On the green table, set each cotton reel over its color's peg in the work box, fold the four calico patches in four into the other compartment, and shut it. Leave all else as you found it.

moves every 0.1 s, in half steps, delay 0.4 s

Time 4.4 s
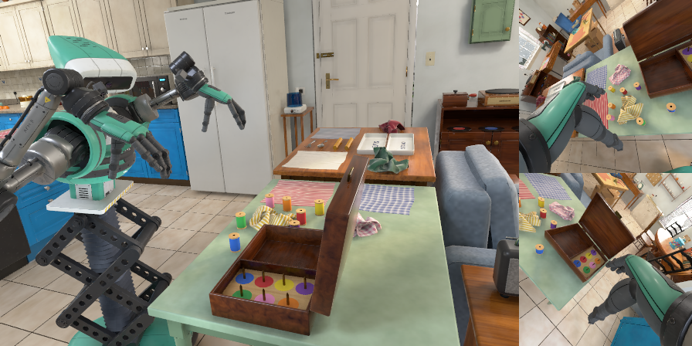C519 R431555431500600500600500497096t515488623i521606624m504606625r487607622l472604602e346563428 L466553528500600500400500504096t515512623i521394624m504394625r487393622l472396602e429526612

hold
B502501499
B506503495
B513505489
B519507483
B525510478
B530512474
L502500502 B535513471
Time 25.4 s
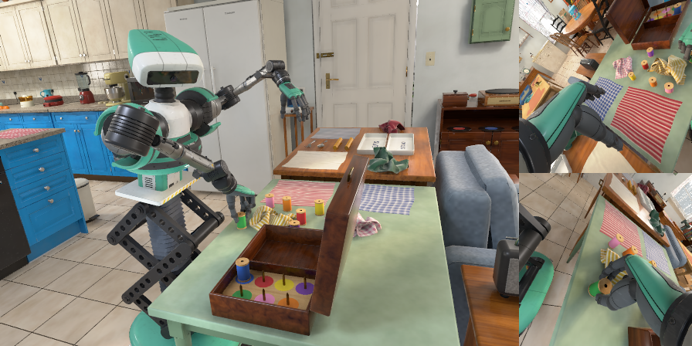C519 R471630529500600500559500581027t515524625i524566626m506566626r490541566l478540559e426535445 L526565608500600500445500583096t515512623i521394624m504394625r487393622l472396602e458548683

Rr500500497l501500498
Rt502515497r500500497l500500498
R498500500
Rt502515496r500500497l500500498
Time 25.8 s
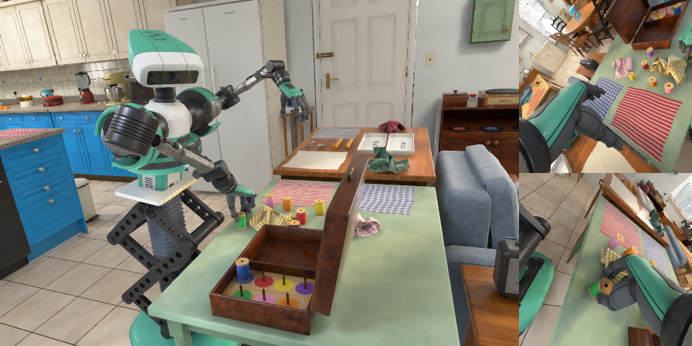C519 R471630529500600500559500581025t515526624i524566626m506566625r490540563l479540557e426535445 L526565608500600500445500583096t515512623i521394624m504394625r487393622l472396602e458548683

hold
Rr500501497l500501498
hold
R500488500
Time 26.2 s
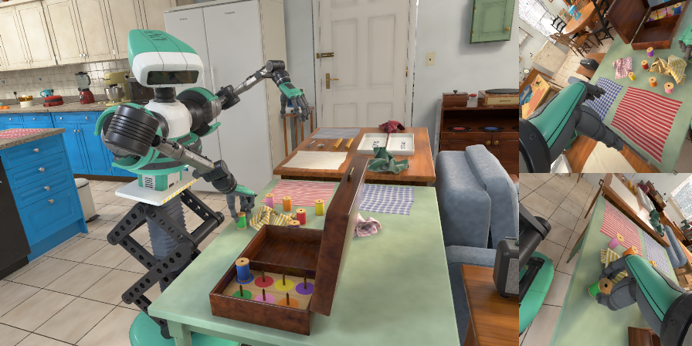C519 R471630529500600500559500581025t514526625i525565626m507566625r490540560l479540554e426535445 L526565608500600500445500583096t515512623i521394624m504394625r487393622l472396602e458548683

R498464500m499493497r499501499l500501499
R498436500
R500410500e465420518
R500406482t502516496i498491497r500502499e438436507
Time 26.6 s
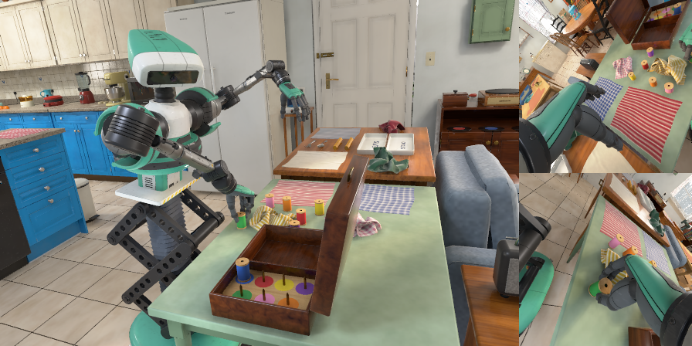C519 R471630529500600500559500581024t514526625i525565626m507566625r490541557l478541552e426535445 L526565608500600500445500583096t515512623i521394624m504394625r487393622l472396602e458548683

R501416455500498502500e410480482
R501440428
R502470405500496502500
R502492395500496502500
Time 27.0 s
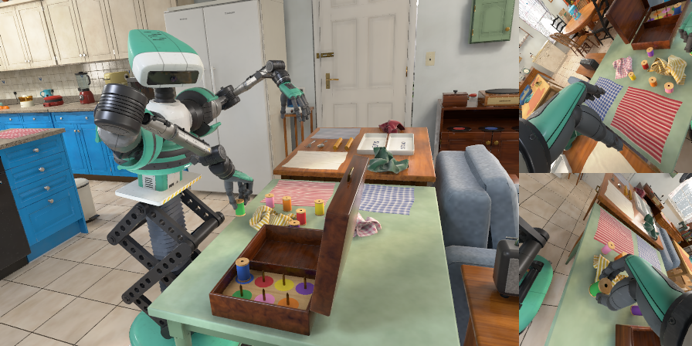C519 R471615529501600500559500581024t514526625i524565626m506566625r490542556l478542551e421524447 L526565608500600500445500583096t515512623i521394624m504394625r487393622l472396602e458548683

R504500393
R504500393500498502500
R503500391498496502500
R503502389
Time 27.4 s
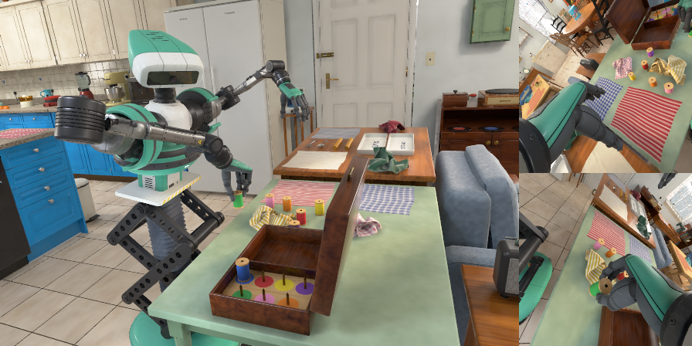C519 R472605512501600500558499582024t514526625i524565626m506566625r490543556l478542551e401527441 L526565608500600500445500583096t515512623i521394624m504394625r487393622l472396602e458549682

R505502389498498502500
R505502390498498502500
R505500390498498502500
R503500391498498502500
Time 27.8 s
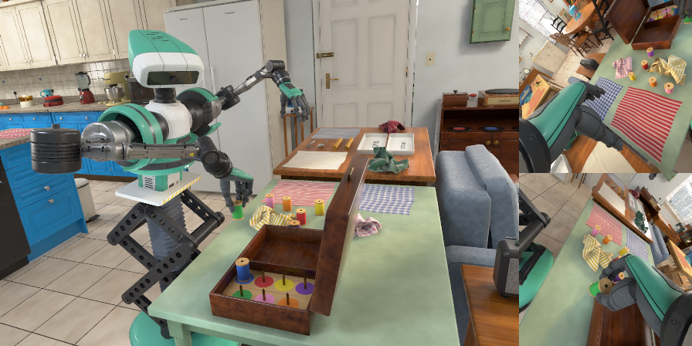C519 R473605491501600501556499583024t514526625i524565626m506566625r490543556l478542551e386541438 L526565608500600500445500583096t515512623i521394624m504394625r487393622l472396602e458549683

R503500391498498500500
R504500393498498500500
R506498392498496500500
R506498394
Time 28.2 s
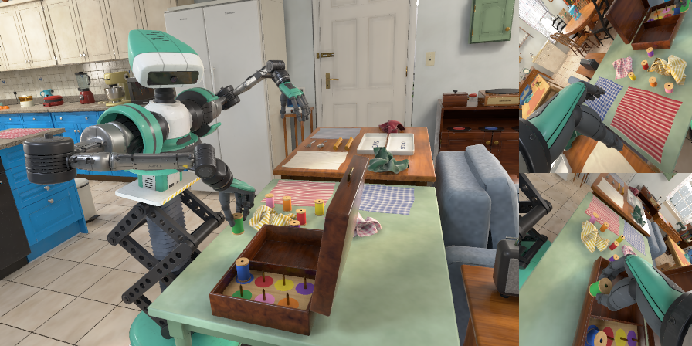C519 R475605468500600501555499584024t514526625i524565626m506566625r490543556l478542551e382545438 L526565608500600500445500583096t515512623i521394624m504394625r487393622l472396602e458549683

R504498395
R505510407500498502500
R504530430
R503544456498498500500
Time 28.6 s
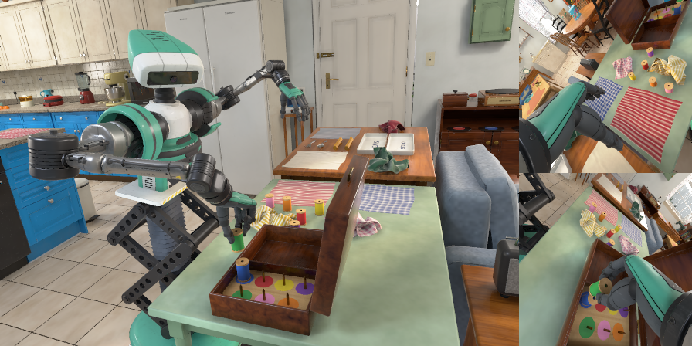C519 R476604445501600501553499585024t514526625i524565626m506566625r490543556l478542551e385543438 L526565608500600500445500583096t515512623i521394624m504394625r487393622l472396602e458549683

R500546480
R499534496
hold
hold
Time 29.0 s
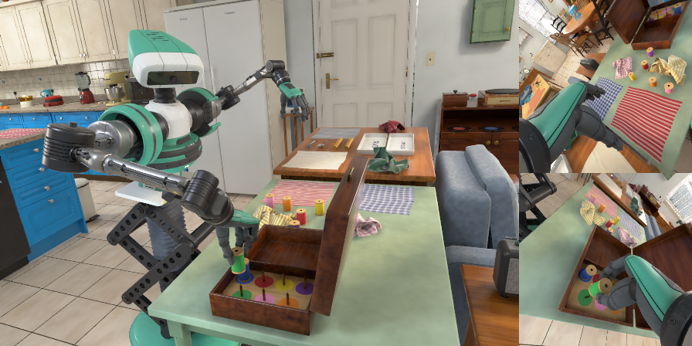C519 R477608428500600501552499585024t514526625i524565626m506566625r490543556l478542551e394540437 L526565608500600500445500583096t515512623i521394624m504394625r487393622l472396602e458549683

R500500500
R500500500
R500500500
R500500500
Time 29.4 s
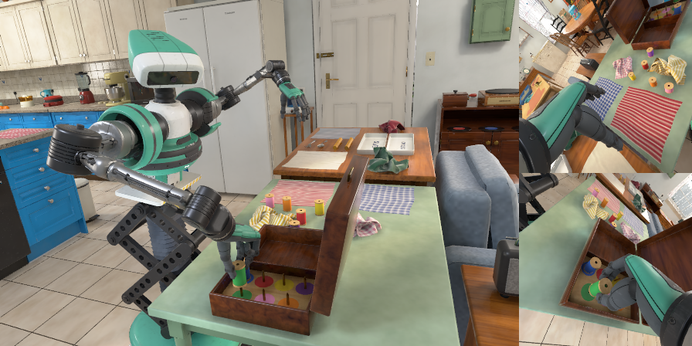C519 R477614426500600500552500586024t514526625i524565626m506566625r490543556l478542551e396541437 L526565608500600500445500583096t515512623i521394624m504394625r487393622l472396602e458549682

R500502500
R500502500
R500504500
R500506500
R500508500
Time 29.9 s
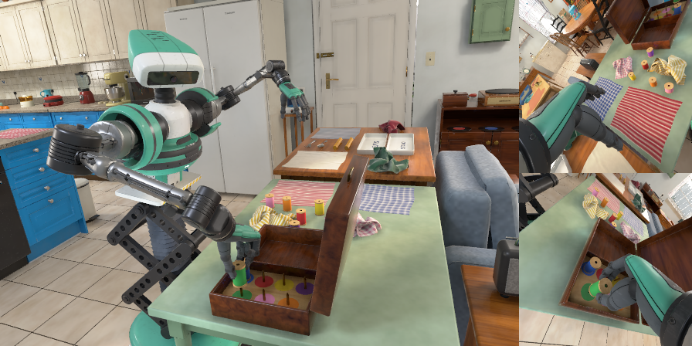C519 R477614426500600500552500586024t514526625i524565626m506566625r490543556l478542551e396541437 L526565608500600500445500583096t515512623i521394624m504394625r487393622l472396602e458549682

R500510500
R500510500
R500510500
R500510500
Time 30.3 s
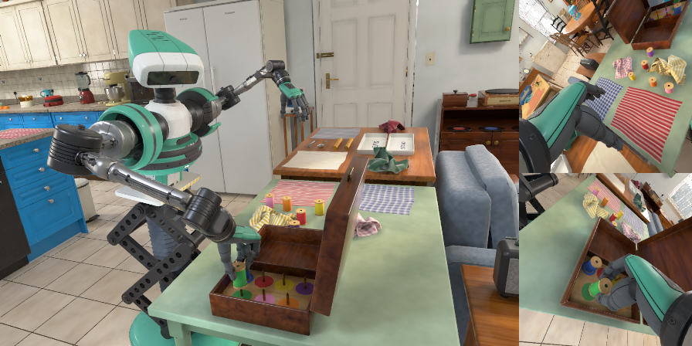C519 R477615426500600500552500586024t514526625i524565626m506566625r490543556l478542551e397541437 L526565608500600500445500583096t515512623i521394624m504394625r487393622l472396602e458549682

R500510500
R500510500
R500510500
R500510500
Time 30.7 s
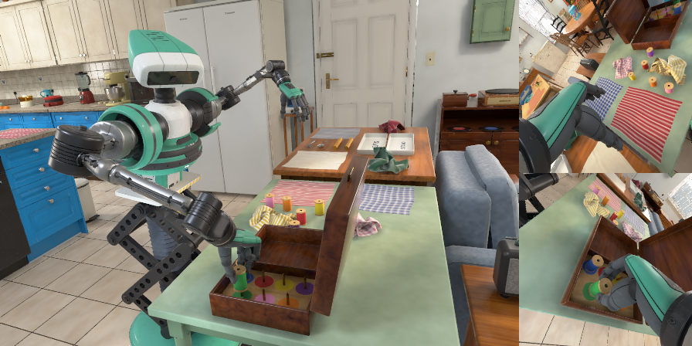C519 R477618426500600500552500586024t514526625i524565626m506566625r490543556l478542551e397542437 L526565608500600500445500583096t515512623i521394624m504394625r487393622l472396602e458549682

R500508500
R500508500
R500510500
R500510500
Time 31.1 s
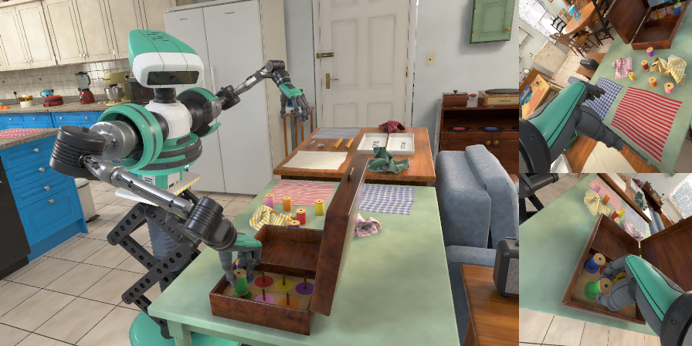C519 R477620426500600500552500586024t514526625i524565626m506566625r490543556l478542551e398542437 L526565608500600500445500583096t515512623i521394624m504394625r487393622l472396602e458549682

R500510500
R500506500
R498504500
R500500500
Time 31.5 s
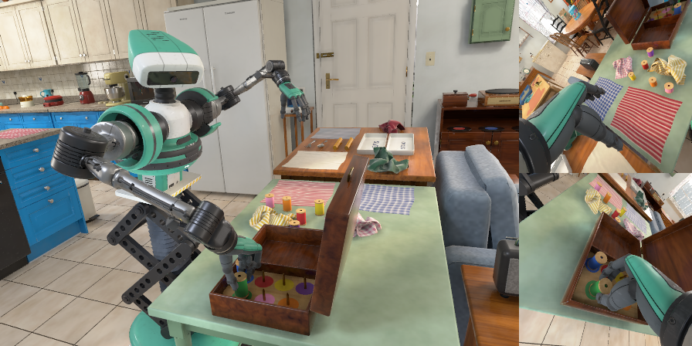C519 R477622426500600500552500586024t514526625i524565626m506566625r490543556l478542551e399543437 L526565608500600500445500583096t515512623i521394624m504394625r487393622l472396602e458549682

hold
hold
R498500500
hold
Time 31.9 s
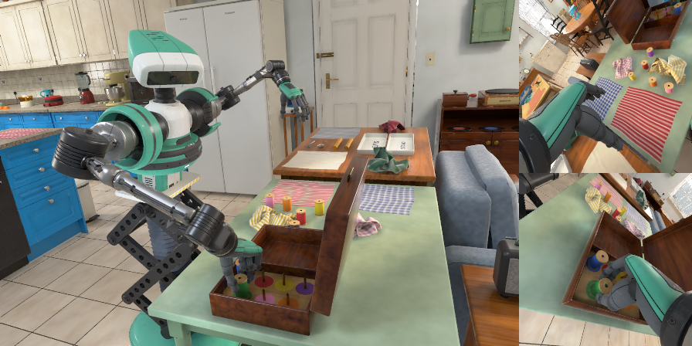C519 R477623426500600500552500586024t515526625i524565626m506566625r490543556l478542551e399543437 L526565608500600500445500583096t515512623i521394624m504394625r487393622l472396602e458549682

hold
Rt501510498i499495499m500496499
Rt500502500i500499500m500499500
Rt500499500i500501500m500501500
Rt500499500i500501500m500501500
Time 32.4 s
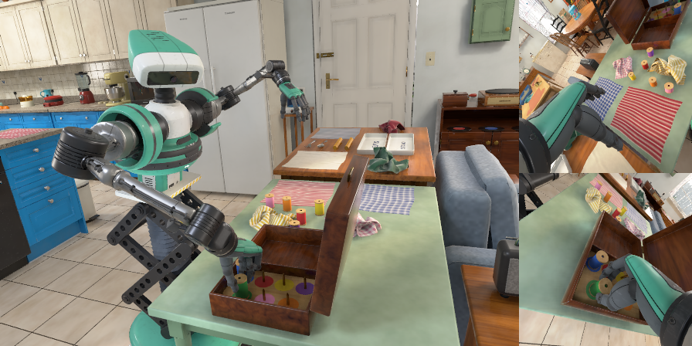C519 R477623426500600500552500586024t515526625i524565626m506566625r490543556l478542551e399543437 L526565608500600500445500583096t515512623i521394624m504394625r487393622l472396602e458549682

Rt500498500i500502500m500502500
Rt500498500i500503500m500503500
Rt500494500i500508500m500507500r500498502l500499502
Rt501493499i500509499m500508500r500499504l501498503
Rt501495499m500505500r500498507l501498505
Ri500502500l500499503
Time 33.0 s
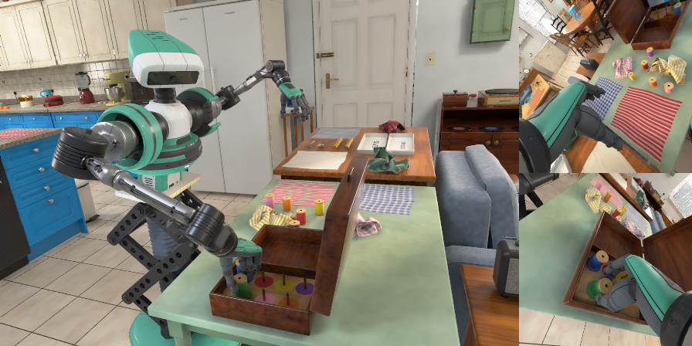C519 R477623426500600500552500586029t514524625i524567626m506568625r490543556l478542551e399543437 L526565608500600500445500583096t515512623i521394624m504394625r487393622l472396602e458549682

Rr500500503l500500502
Rr500500502l500500502
Rr500500502
Rr500500502l501500502
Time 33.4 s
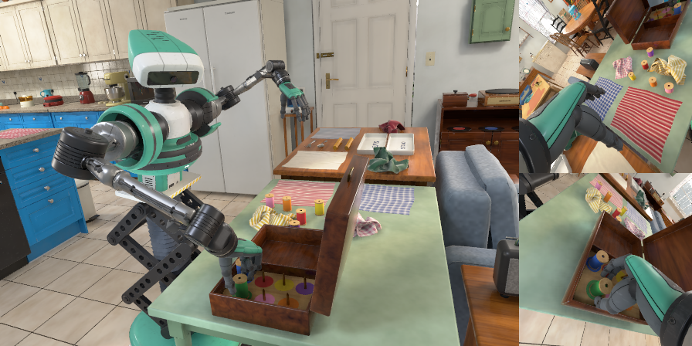C519 R477623426500600500552500586044t515517624i524576625m506576625r490541560l479540554e399543437 L526565608500600500445500583096t515512623i521394624m504394625r487393622l472396602e458549682

Rr500500502l501500502
Rr500499501
Rr500499501
hold
Rt500501500
R500492500t500496500i500504500m500504500
R500472500
R498448502
R499424504
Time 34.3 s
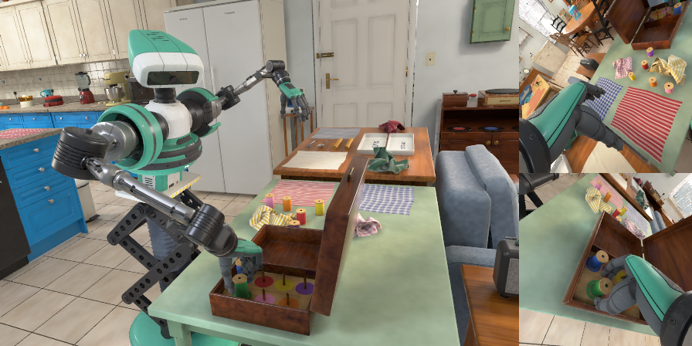C519 R477623426500600500552500586044t515517624i524576626m506576625r490540566l479539559e399543437 L526565608500600500445500583096t515512623i521394624m504394625r487393622l472396602e458549682

R501412512
R504414530
R506422548
R507430562
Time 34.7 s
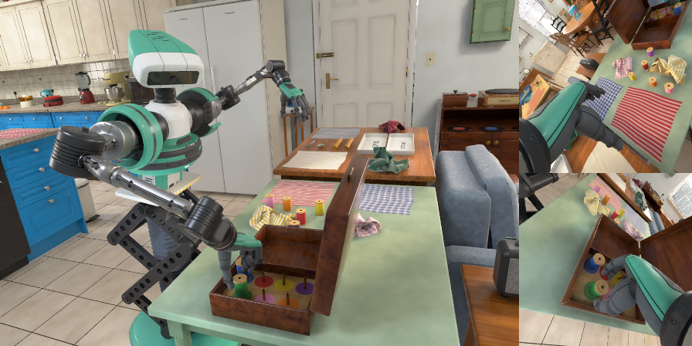C519 R477618426500600500552500586051t515513624i524580626m506580625r490540566l479539559e397542437 L526565608500600500445500583096t515512623i521394624m504394625r487393622l472396602e458549682

R508436566
R507444564
R507452554
R505462542
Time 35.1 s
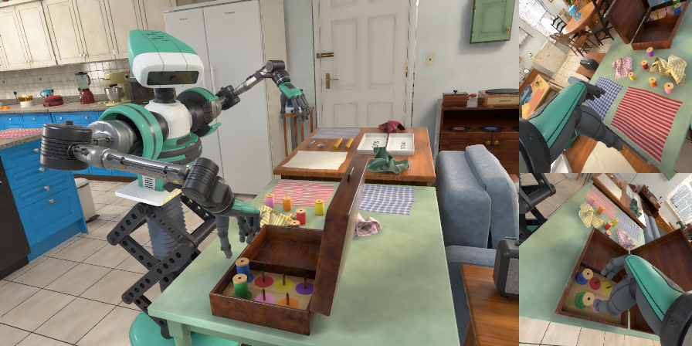C519 R478600432500600500552500586052t515513624i524580626m506580625r490540566l479539559e392539438 L526565608500600500445500583096t515512623i521394624m504394625r487393622l472396602e458549682

R504474528
hold
R501496504
R500500500
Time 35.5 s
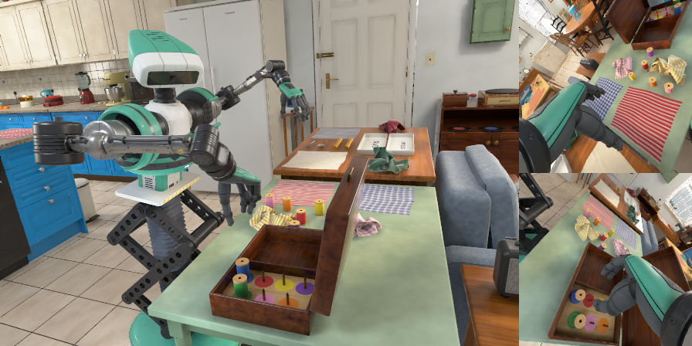C519 R480588445500600500552500586052t515513624i524580626m506580625r490540566l479539559e389537438 L526565608500600500445500583096t515512623i521394624m504394625r487393622l472396602e458549682

hold
hold
R497500497500502500500
R496500489500506500500
R492500481498508498500
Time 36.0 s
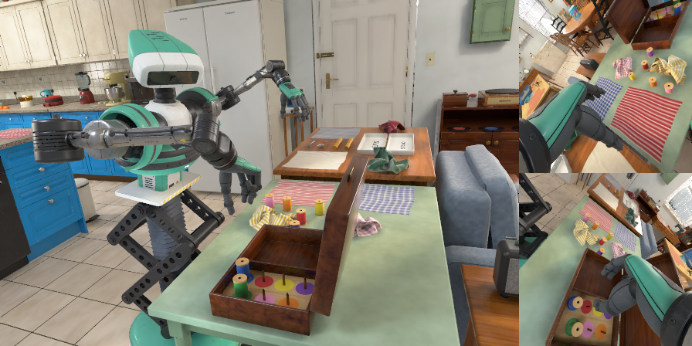C519 R480585449500600500552500586052t515513624i524580626m506580625r490540566l479539559e388536439 L526565608500600500445500583096t515512623i521394624m504394625r487393622l472396602e458549682

R486500474498512498500
R483502469498516498500e474514501
R482504463497520497500e470518502
R482506463499522496500e466526503
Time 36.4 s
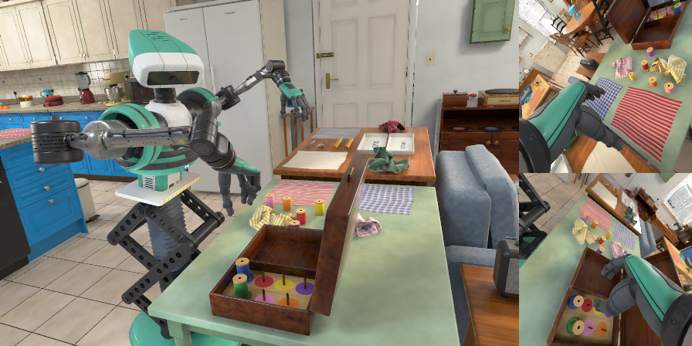C519 R480585447500600500554500584052t515513624i524580626m506580625r490540566l479539559e388536439 L526565608500600500445500583096t515512623i521394624m504394625r487393622l472396602e458549682

R482510463499522496500e469538500
R486514464501524496500e472548504
R491518469503524495500
R500524480505524495500e482556504
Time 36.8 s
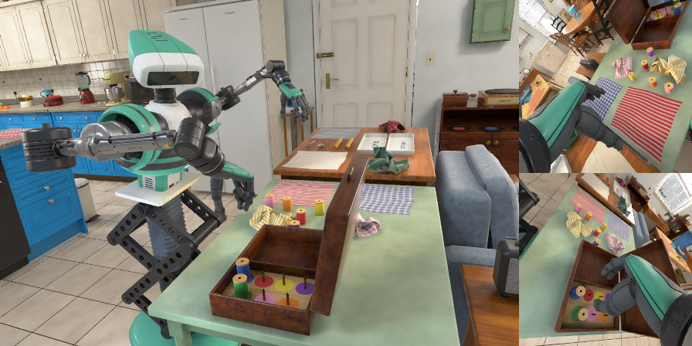C519 R476586440502600498564500577052t515513624i524580626m506580625r490540566l479539559e382540439 L526565608500600500445500583096t515512623i521394624m504394625r487393622l472396602e458549682

R512524489505522493500
R524526499507520492500e503574503 Le502504502
R537522513508516490500e519586504
R556524533512514489500e538592504
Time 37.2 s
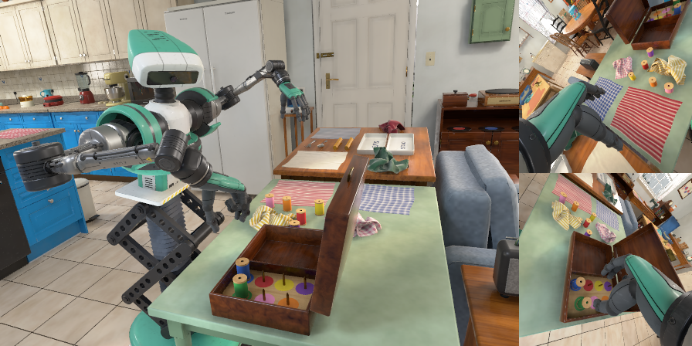C519 R474589433506600500576496565052t515513624i524580626m506580625r490540566l479539559e376549439 L526565608500600500445500583096t515512623i521394624m504394625r487393622l472396602e458549683

R570522551513510493500e552578505
R578524567514506497500e563570507
R588520590514500499500
R591518612515496503500
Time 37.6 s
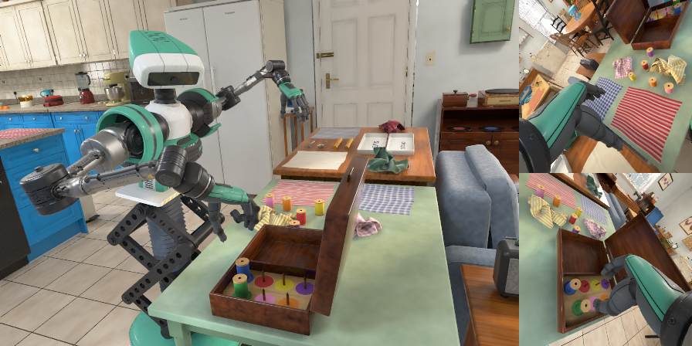C519 R480594434512599504584488553052t515513624i524580626m506580625r490540566l479539559e376563440 L526564608500600500445500583096t515512623i521394624m504394625r487393622l472396602e458549682

R589514630513492505500e598540518
R586506645508488507500e603526521
R577496653502486508500e605512525
R565490654498486509500e604500529
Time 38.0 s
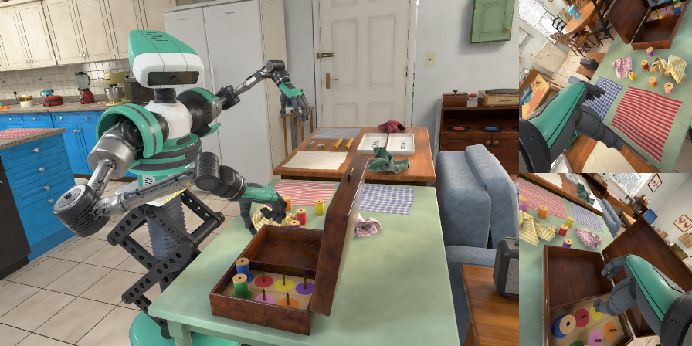C519 R496599451513598514585482549052t515513624i524580626m506580625r490540566l479539559e390578441 L526565608500600500445500583096t515512623i521394624m504394625r487393622l472396602e458549682

R554486648493486508500e598490530
R542484638491486504500e590482530
R530484624488488502500e580476530
R521482608486490501500e568470531
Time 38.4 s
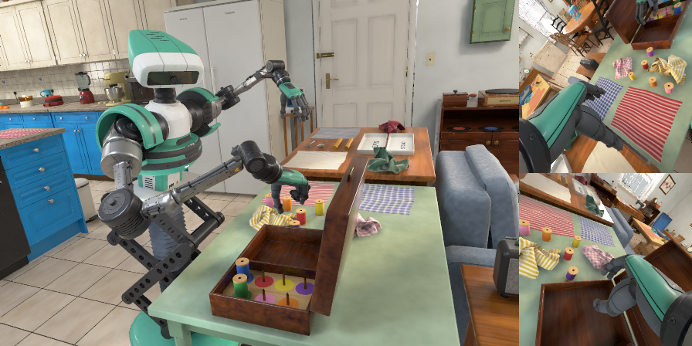C519 R513600482505598519581485556052t515513624i524580626m506580625r490540566l479539559e412584446 L526565608500600500445500583096t515512623i521394624m504394625r487393622l472396602e458549682

R513486591485492499500e557470529
R508490576485494499500e546474525
R504492558487494499500e537478519
R504494540491496498500e526482515
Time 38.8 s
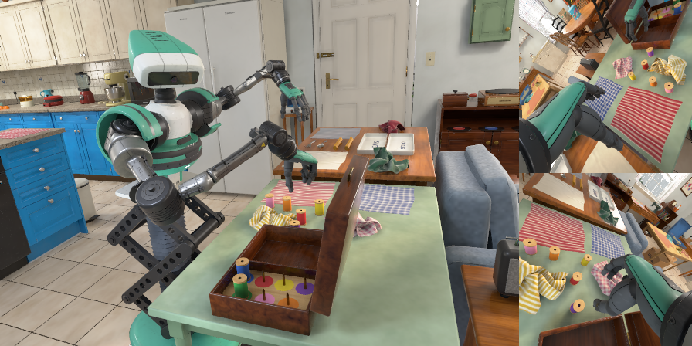C519 R521597509499599512576493565052t515513624i524580626m506580625r490540566l479539559e432580453 L526565608500600500445500583096t515512623i521394624m504394625r487393622l472396602e458549682

R501496524496498499500e514488509
R500496510
hold
R500500500
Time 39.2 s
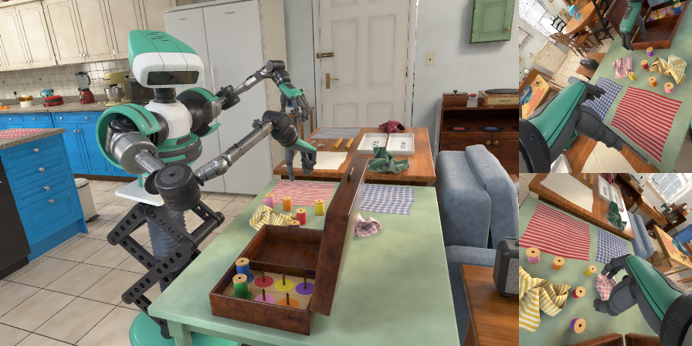C519 R523595524500600501573499569052t515513624i524580626m506580625r490540566l479539559e442575458 L526565608500600500445500583096t515512623i521394624m504394625r487393622l472396602e458549683

hold
hold
R500512500
R498532500
R498556500
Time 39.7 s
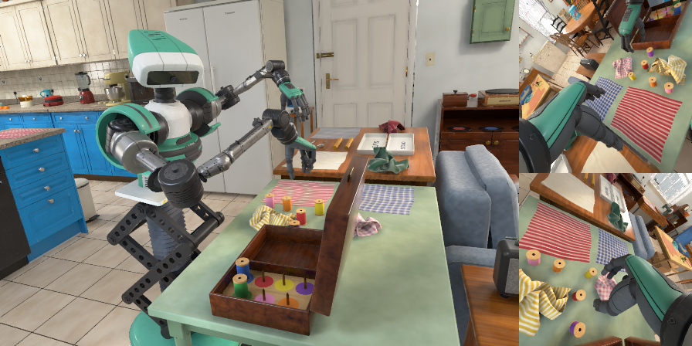C519 R523595526500600500572500569052t515513624i524580626m506580625r490540566l479539559e444573459 L526565608500600500445500583096t515512623i521394624m504394625r487393622l472396602e458548683

R498574500
R498584500
R496588501
R498584500
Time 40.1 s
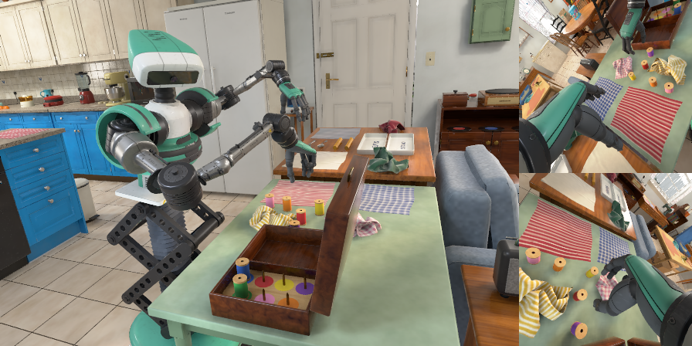C519 R523599526500600500572500569052t515513624i524580626m506580625r490540566l479539559e444574459 L526565608500600500445500583096t515512623i521394624m504394625r487393622l472396602e458548683

R498578498
R500562498
R500546500
R500528500
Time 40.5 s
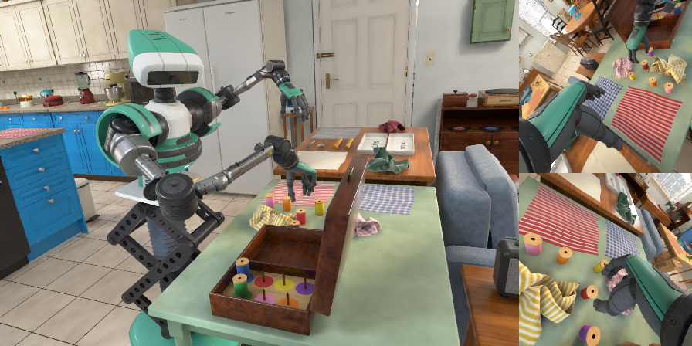C519 R522617526500600500572500569052t515513624i524580626m506580625r490540566l479539559e440582460 L526565608500600500445500583096t515512623i521394624m504394625r487393622l472396602e458548683

hold
hold
hold
hold
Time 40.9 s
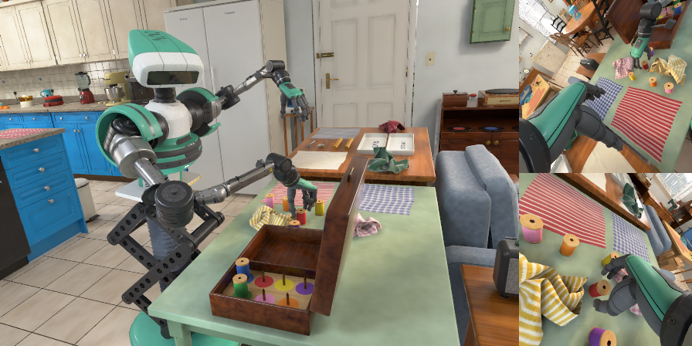C519 R522629526500600500572500569052t515513624i524580626m506580625r490540566l479539559e438587461 L526565608500600500445500583096t515512623i521394624m504394625r487393622l472396602e458548683

hold
R500498500t500504500i500496500m500497500
R500496500t500506500i500495500m500495500
Ri500495500
R500498500t500504500i500494500m500495500
Rt500504500i500494500m500495500
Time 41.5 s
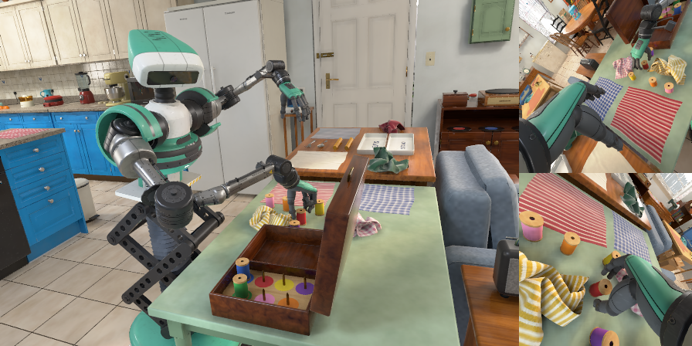C519 R522630526500600500573500569052t515513624i524580626m506580625r490540566l479539559e437588461 L526565608500600500445500583096t515512623i521394624m504394625r487393622l472396602e458548683

Ri500494500m500495500
Rt500503500i500494500m501495500
Rt500503500i500494500m501495500
Rt500504500i499494500m500495500
